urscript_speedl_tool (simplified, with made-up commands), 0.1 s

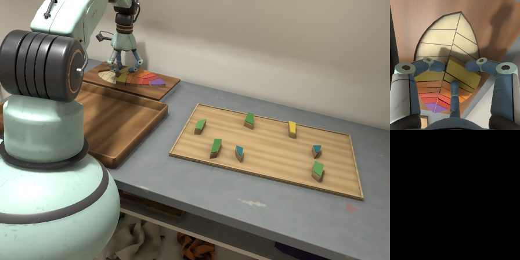R -220 558 1319, -4 100 -4, 56 5 83, 43, tips 0 -30 132, 26 15 133, -26 15 133. Base. Camera 600, 5 51 86, 100 -10 0

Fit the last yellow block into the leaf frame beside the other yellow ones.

speedl(in_tool([-0.021, -0.002, -0.070, 0.00, 0.00, 0.00]), a=5)
rq_move(180)
set_thumb([0.000, 0.000, 0.000])
set_index([0.000, 0.000, 0.000])
set_middle([0.000, 0.000, 0.000])
set_base([0.000, 0.000, 0.00])
